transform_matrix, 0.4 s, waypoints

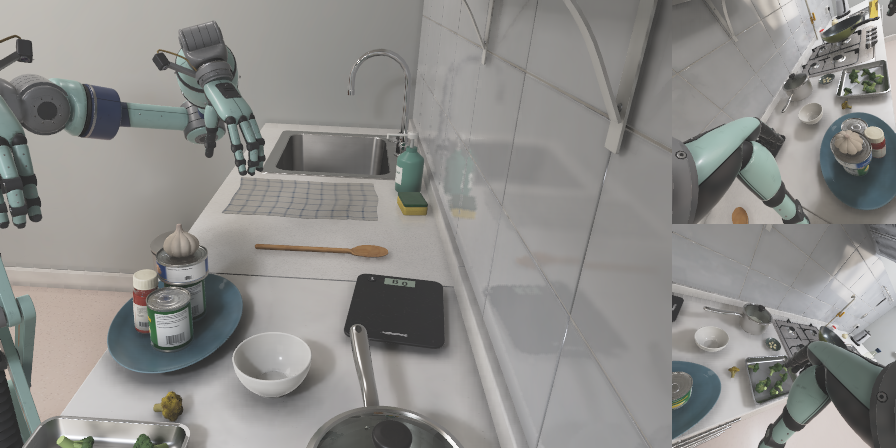R 499 73 300, 0 0 -100, 100 0 0, 96, tips 15 -12 123, 21 106 124, 4 106 125, -13 107 122. L 392 435 257, -1 -4 -100, -100 -2 1, 96, tips 15 12 123, 21 -106 124, 4 -106 125, -13 -107 122. Camera 1213 -61 555, -67 63 -40, 67 74 4
right matrix: 0.001 1.000 0.000 0.499 1.000 -0.001 -0.001 0.073 -0.001 0.000 -1.000 0.300; gripper: 0.096; thumb: 0.015 -0.012 0.123; index: 0.021 0.106 0.124; middle: 0.004 0.106 0.125; ring: -0.013 0.107 0.122
left matrix: 0.025 -1.000 -0.013 0.392 -0.999 -0.024 -0.037 0.435 0.037 0.014 -0.999 0.257; gripper: 0.096; thumb: 0.015 0.012 0.123; index: 0.021 -0.106 0.124; middle: 0.004 -0.106 0.125; ring: -0.013 -0.107 0.122

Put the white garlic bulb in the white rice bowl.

left matrix: 0.177 -0.984 -0.011 0.442 -0.984 -0.177 0.003 0.312 -0.004 0.010 -1.000 0.217
